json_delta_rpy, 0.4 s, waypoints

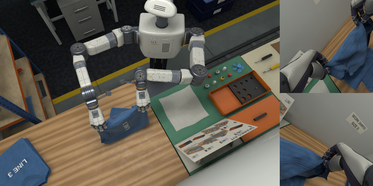R 687 -309 1066, 21 8 -97, 90 37 23, 0, tips 16 45 122, 24 56 125, 4 56 126, -13 50 122, -27 51 110. L 556 -102 1068, 7 1 -100, -98 -16 -7, 2, tips 17 -43 122, 22 -62 126, 4 -60 126, -13 -55 122, -28 -56 109. Base. Camera 985 -29 2201, -42 -7 -91, -7 100 -4

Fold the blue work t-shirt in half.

{"right": {"position": {"x": -27.4, "y": -16.4, "z": -19.9}, "rotation": {"roll": 0.6, "pitch": -1.1, "yaw": 0.0}, "thumb": {"thumb_x": 2.9, "thumb_y": 24.3, "thumb_z": -12.9}, "index": {"index_x": -3.8, "index_y": -16.9, "index_z": -7.5}, "middle": {"middle_x": 1.4, "middle_y": -9.9, "middle_z": -4.9}, "ring": {"ring_x": 0.0, "ring_y": -0.2, "ring_z": 0.0}, "little": {"little_x": 0.1, "little_y": 0.0, "little_z": 0.0}}, "left": {"position": {"x": -27.6, "y": -16.1, "z": -20.4}, "rotation": {"roll": 0.1, "pitch": -1.0, "yaw": -0.9}, "grip": 0.00, "thumb": {"thumb_x": 1.6, "thumb_y": -23.8, "thumb_z": -12.1}, "index": {"index_x": -1.5, "index_y": 18.1, "index_z": -7.6}, "middle": {"middle_x": 0.5, "middle_y": 10.0, "middle_z": -4.3}, "ring": {"ring_x": 0.0, "ring_y": 2.0, "ring_z": 0.0}, "little": {"little_x": 0.0, "little_y": 1.0, "little_z": 0.0}}}
